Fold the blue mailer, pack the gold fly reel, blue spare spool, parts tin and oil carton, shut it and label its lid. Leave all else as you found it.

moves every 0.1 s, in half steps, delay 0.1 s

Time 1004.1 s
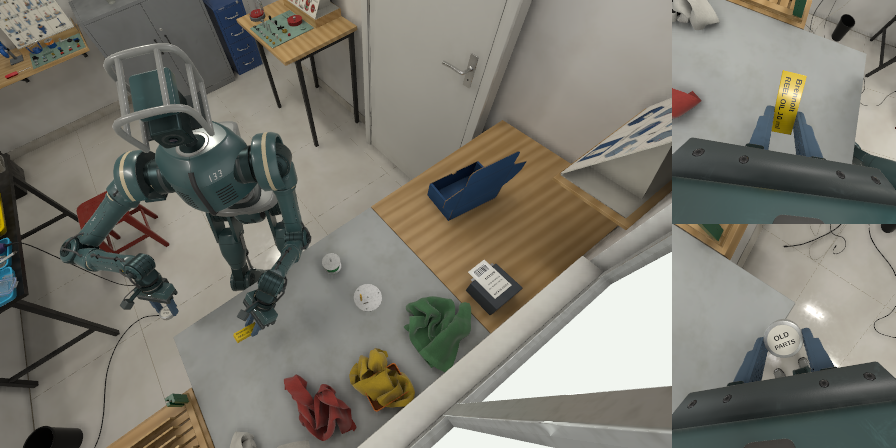C560 R331746318493593464402500517047e264709361 L402750303451577459436499577027e435752385

R500450500e499456498 L500452500e501456497
R500448500e501454497 L500450500e499456496
R500456500e500458500 L500454500e499458498
R500466500e499462503 L500464500e501460504
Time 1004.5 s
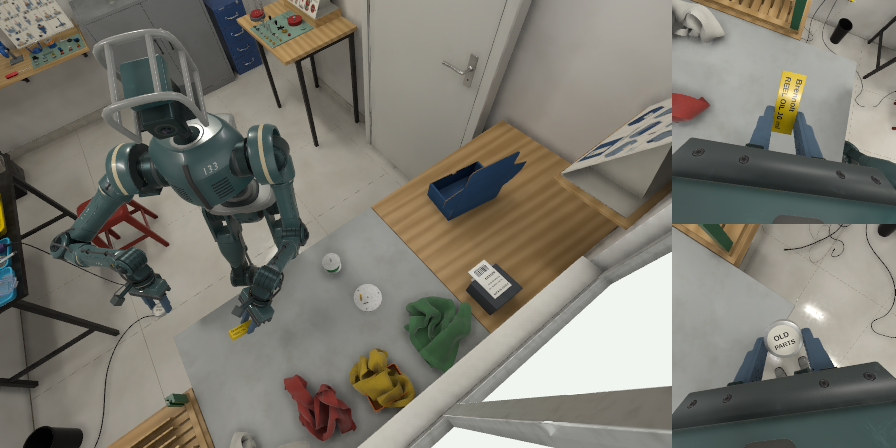C560 R331735318493593464402500517047e264700360 L402739303451577459436500577027e435743385

R500480500e499470503 L500480500e501470509
hold
hold
hold
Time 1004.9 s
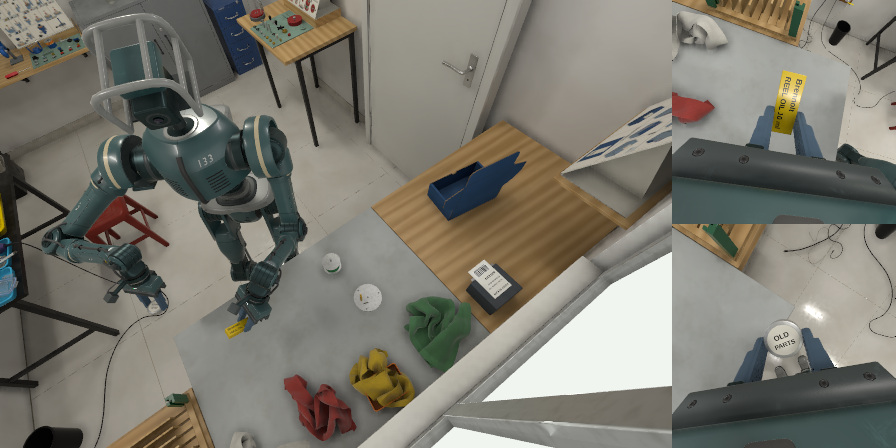C560 R331730318493593464402500517047e264694361 L402734303451577459436500577027e435737386

hold
hold
B499501501
B498504502
B496508504
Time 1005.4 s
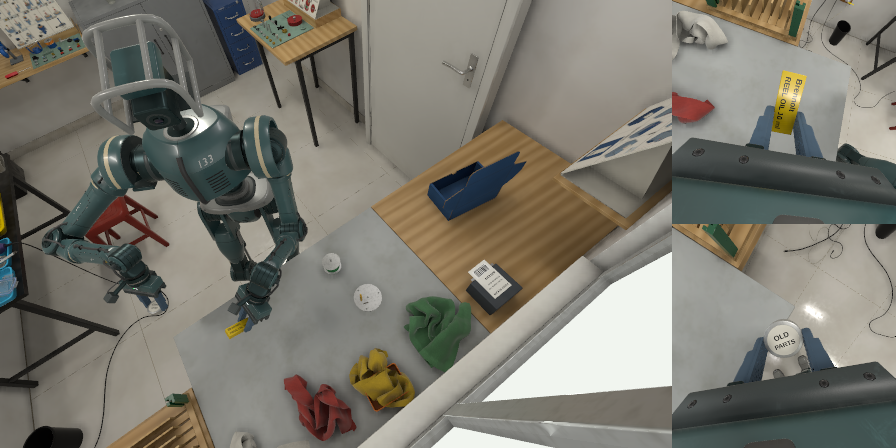C560 R331730318493593464402500517047e264694361 L403734303451577459436500576027e435737386

B494512506
B492515508
B490519510
B488522512
